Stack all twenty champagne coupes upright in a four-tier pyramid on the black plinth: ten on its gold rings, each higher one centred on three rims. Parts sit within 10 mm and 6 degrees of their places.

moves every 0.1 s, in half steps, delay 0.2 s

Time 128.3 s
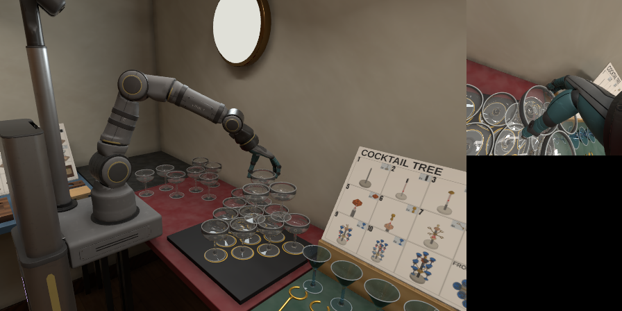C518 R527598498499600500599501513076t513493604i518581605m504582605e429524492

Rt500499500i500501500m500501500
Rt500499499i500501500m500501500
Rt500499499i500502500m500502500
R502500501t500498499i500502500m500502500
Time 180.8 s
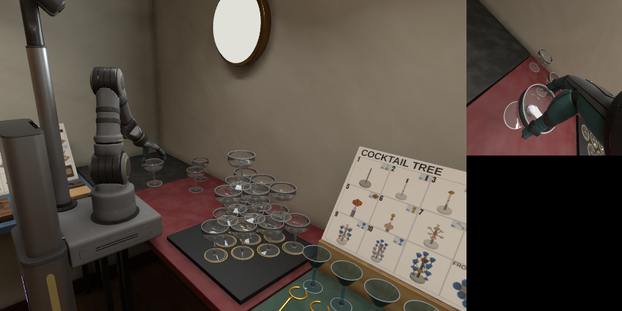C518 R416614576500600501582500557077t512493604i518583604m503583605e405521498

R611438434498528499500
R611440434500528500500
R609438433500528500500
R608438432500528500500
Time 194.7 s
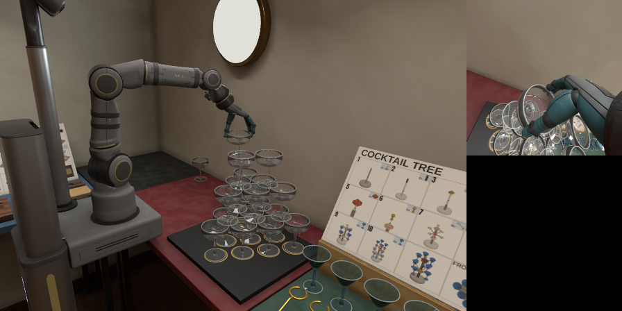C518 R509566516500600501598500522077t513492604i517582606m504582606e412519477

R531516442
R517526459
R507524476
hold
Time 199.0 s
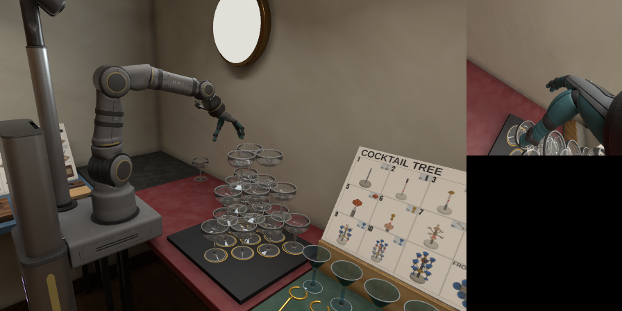C518 R494580550500600499587500550080t513483600i517595601m504596602e414520487

R452554613500476500500
R454554614500478500500e507520573
R454554614500478500500
R454554614503476499500
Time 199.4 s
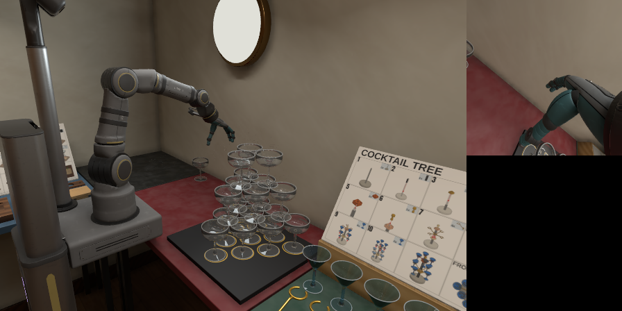C518 R487588568500600499580500560080t513483600i517595601m504596602e416521495

R455554612503476499500
R455554612503476499500
R453552611502478501500
R452554613502478501500
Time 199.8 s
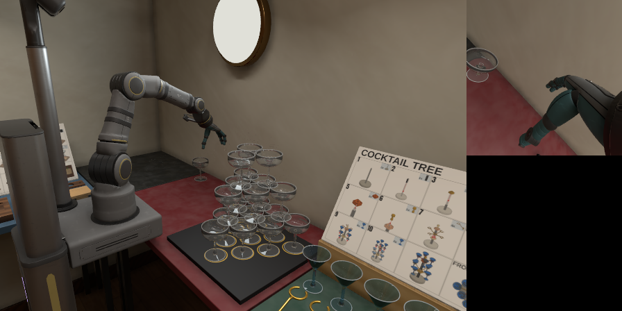C518 R478599590500600499570500572080t513483600i517595601m504596602e418528511

R452552613502476501500
R454554614502476501500
R455552612503476499500
R458552607503480499500
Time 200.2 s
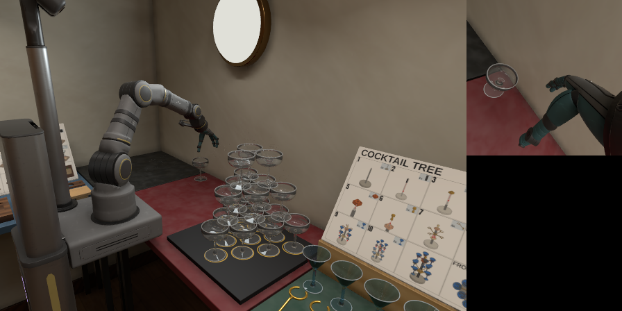C518 R469608610500600499559501580080t513483600i517595601m504596602e420538524

R461550597501486498500
R471546571
R483542541502496501500
R496530516
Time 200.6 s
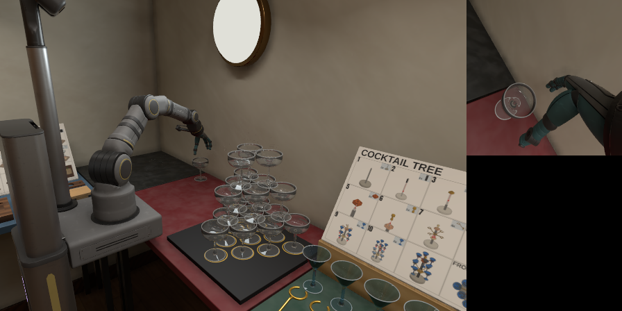C518 R462617628500600499550501587080t513483600i517595601m504596602e422552535

hold
hold
hold
hold
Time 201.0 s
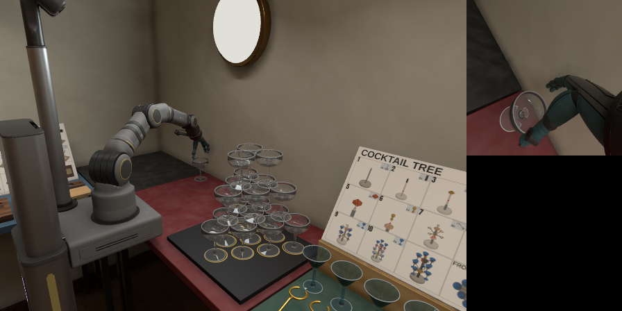C518 R460622632500600500549500587080t513483600i517595601m504596602e422556537

hold
hold
R502496497
hold
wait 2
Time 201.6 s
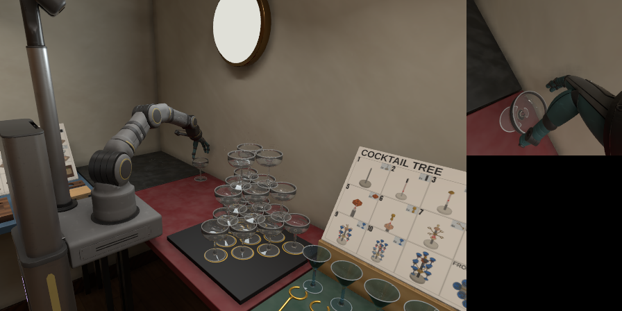C518 R460622632500600500549500587080t513483600i517595601m504596602e422555536

R504520498
R504540498t500503501i500498501m500497501
R502552497t500505502m500498501
R501546498t500503501m500498501
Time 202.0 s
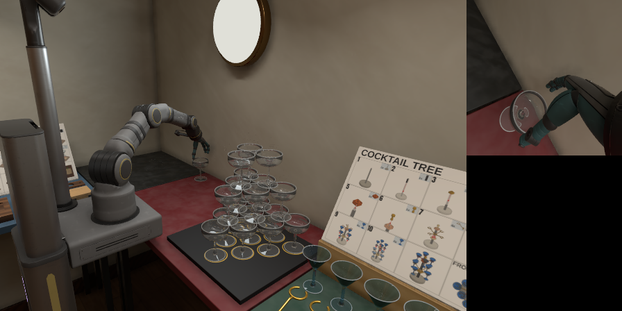C518 R460625631500600500549500587080t513484600i517594601m504596602e422556537

Rt500507503i500494503m500493502
Rt500509503i500490503m500488502
Rt500509503i500490503m500489502
Rt500502500i500492501m500493501
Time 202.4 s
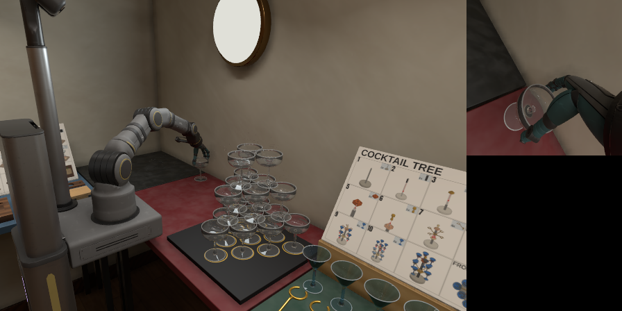C518 R460631631500600500549500587080t513490603i517589604m504589604e423559538

Rt500501500i500494502m500498501
Rt500515502i500486502m500494500
Rt501531502i500479502m500490500
R501498498t501535501i499477501m500489500
R501490498t501532502i499477500m500485499
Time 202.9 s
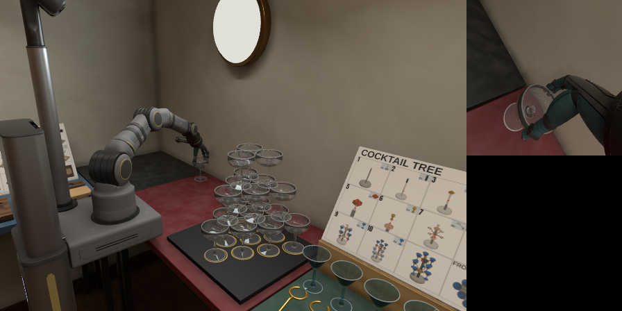C518 R460631631500600500549500587077t513492603i518582605m504582605e423559538

R501478498t501531503m500486500
R501458498t501529503i499478500m500487499
R504442493t501529503i499480500m501489499
R511432476500502500500
R519428454500506500500i500481500
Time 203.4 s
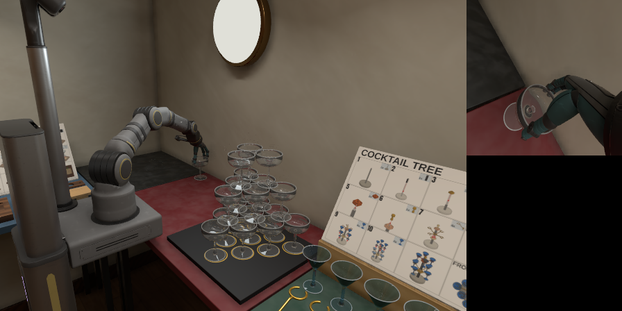C518 R460628631500600500549500587077t513491604i518581605m503581605e423557537

R529424429500512500500
R535422410498518499500t501529503i499482500
R542420397498522499500
R542420393500524500500t501527504m500490500
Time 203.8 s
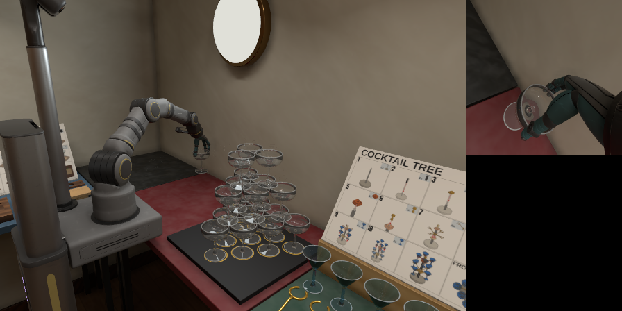C518 R464615623500600500553500585077t513491604i518581605m504581605e421544529

R543420391500524500500i499483501
R544422390500524500500t501526504m500491500
R544422390497524501500t501539502i499477500m501487499
R543422391497524501500t501541501i499474499m501486499
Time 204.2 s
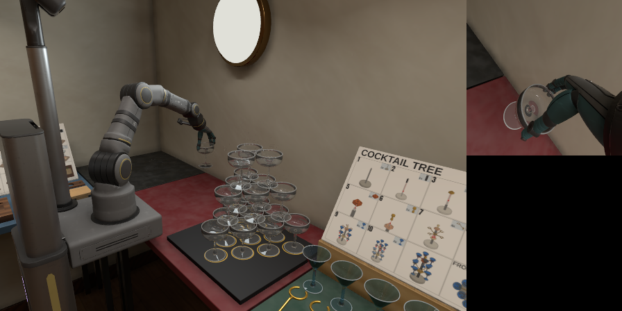C518 R471601605500600501564499577078t513490604i518581605m503581605e418531516

R543420391497524501500t501542501
R545422392500522500500t501540501i499473499m501485499
R545422392500522500500
R545422392500524500500
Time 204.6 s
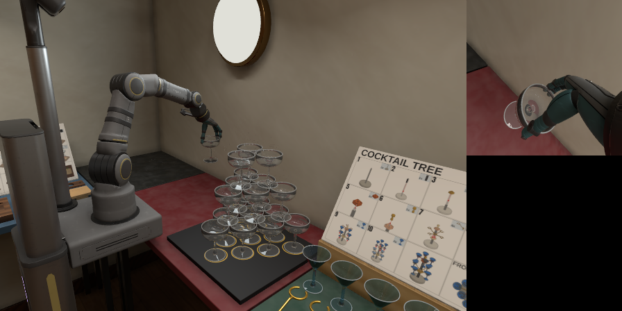C518 R477590589500600500573500569077t513492604i518582605m503582605e416525506

R543420391497524501500
R545422392497524501500
R545422392497524501500
R545422392500524500500
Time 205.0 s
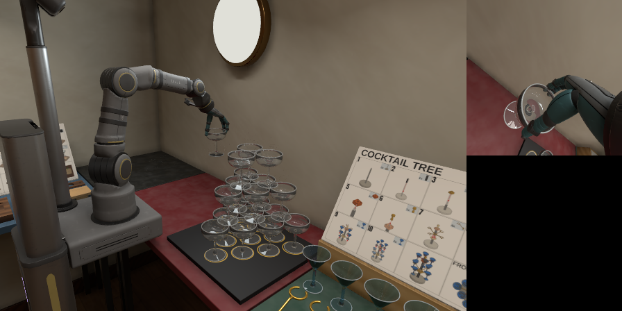C518 R484576571500600501581499558077t513492604i518582605m503582605e414521493

R545420392500524500500
R545422392500524500500
R545422392497522501500
R545424392498522499500
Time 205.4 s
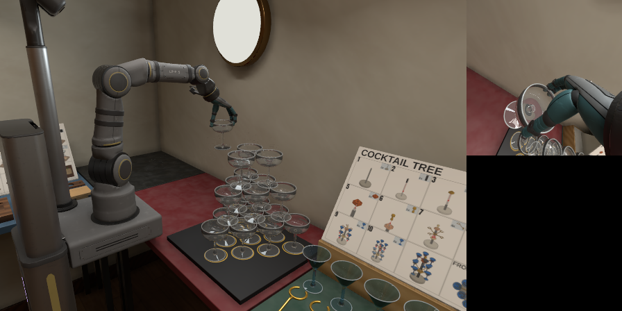C518 R493562550500600501590500545077t513492604i518582605m503582605e412519482

R543424391500522500500
R544428390500524500500
R546438386500524500500
R548450383498524499500
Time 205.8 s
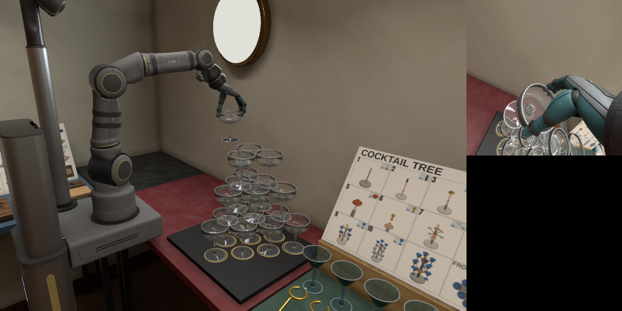C518 R500548531500600500595500532077t513492604i518582605m503582605e412519479

R550464379498524499500
R552472376497522501500t500539501
R551480377500522500500
R548486383500520500500
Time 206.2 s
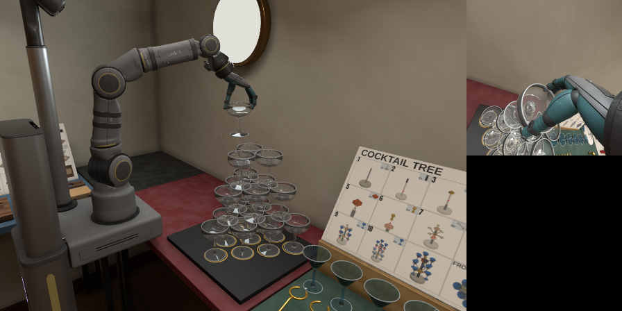C518 R507541513500600500598500520077t513492604i518582605m503582605e413519479

R539496403500514500500
R530504427498508499500
R519520458
R509528480
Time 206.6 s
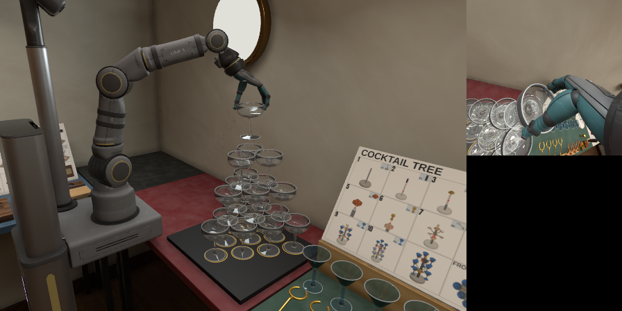C518 R516538492500600500600500508077t513492604i518582605m503582605e418520483

R503524495
hold
hold
hold
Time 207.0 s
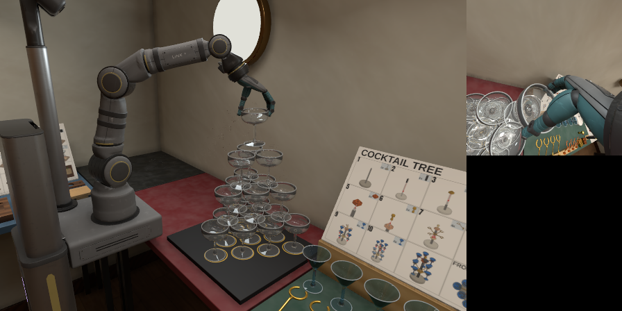C518 R518542488500600500600500507077t513492604i518582605m503582605e417520482

R502500501
hold
hold
hold
R501502503
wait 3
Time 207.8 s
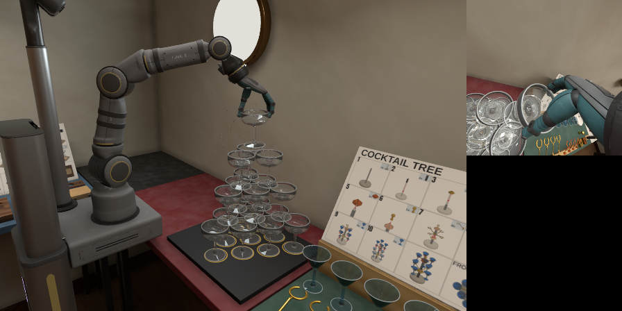C518 R518543488500600500600500507077t513492604i518582605m503582605e417520481

R501510498498500503500
R501520498497500505500
R501524498
R503522499498500503500t499529503i499479501m501488500
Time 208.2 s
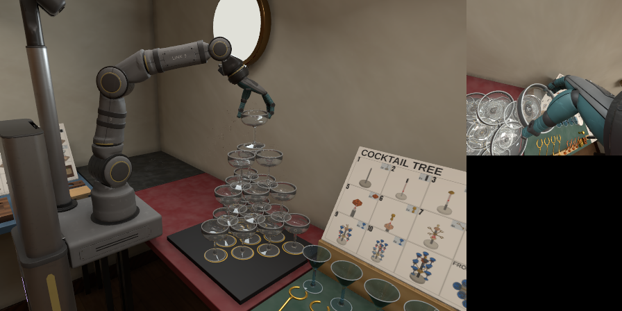C518 R518544488499600499600501507077t513492604i518582605m503582605e417520482

R502514501t500510502i500493501m500496500
R502510501t500499500i500501500m500501500
R502504501i500501500
Rt500499499i500502500m500502500
